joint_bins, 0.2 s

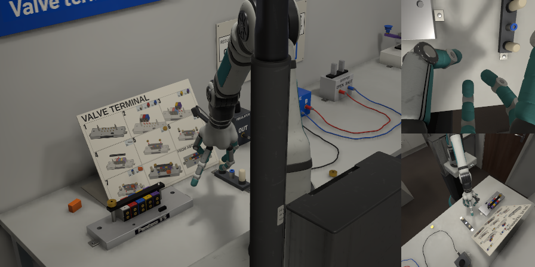R joints 26 12 124 1 26 116, 510 -220 150, 28 -13 -95, -79 -60 -15, 38, tips 0 -27 146, 113 -36 129, 16 22 147, -16 22 147, -113 -37 129. Torso joints 726. Base. Camera -527 703 935, 68 -57 -45, -66 -75 -3

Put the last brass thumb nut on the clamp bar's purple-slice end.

150 135 120 130 132 112 61 128 128 128 128 128 128 128 128 128 128 128 128 128 128 128 128 128 128 128
